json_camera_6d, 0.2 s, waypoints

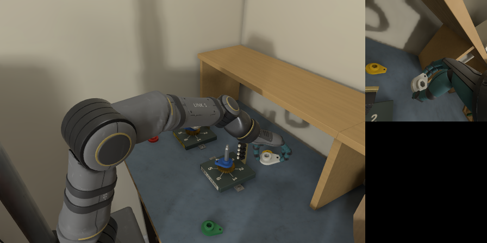R 245 99 687, 25 74 63, 95 -7 -30, 49, tips 13 5 105, 20 67 105, 6 67 105. Base. Camera 584, -4 -83 -55
{"arm": {"position": [0.245, 0.099, 0.687], "rotation": [0.174, -0.672, 0.720, 0.953, -0.069, -0.295], "gripper": 0.049, "thumb": [0.013, 0.005, 0.105], "index": [0.020, 0.067, 0.105], "middle": [0.006, 0.067, 0.105]}, "base": [0.000, 0.000, 0.000]}

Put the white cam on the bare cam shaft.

{"arm": {"position": [0.200, 0.077, 0.683], "rotation": [0.504, -0.632, 0.588, 0.836, 0.186, -0.516], "gripper": 0.035, "thumb": [0.013, 0.019, 0.104], "index": [0.020, 0.061, 0.105], "middle": [0.005, 0.061, 0.104]}, "base": [0.000, 0.000, -0.001]}
